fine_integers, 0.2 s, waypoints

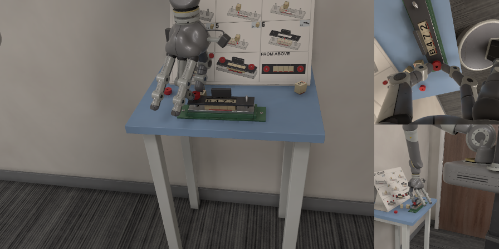R 542 -162 76, 0 0 -100, -99 15 0, 19, tips 0 -20 174, 30 126 156, 0 21 179, -30 126 156. Base. Camera -114 -489 477, 72 40 -57, 42 -90 -11
54151,-16200,7565,20475,-23812,26,1859,0,-2046,17415,3035,12589,15565,0,2143,17919,-3034,12608,15552,0,0,0

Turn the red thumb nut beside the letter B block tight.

54129,-16201,7274,20450,-23861,8,1551,0,-1943,17406,3034,12594,15560,0,1926,17916,-3034,12672,15487,7,-1,0
